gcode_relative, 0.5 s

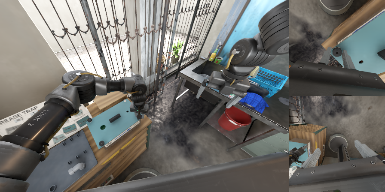R 358 -351 431, 0 0 -100, -58 -81 0, 110. L 488 -35 156, 0 0 -100, 34 94 0, 36. Base. Camera 128 -12 766, 66 -10 -74, -15 -99 0

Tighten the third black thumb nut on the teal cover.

T2 G91 G1 X-0.5 Y0.0 Z0.0 A0.0 B0.0 C-9.1 S0.0
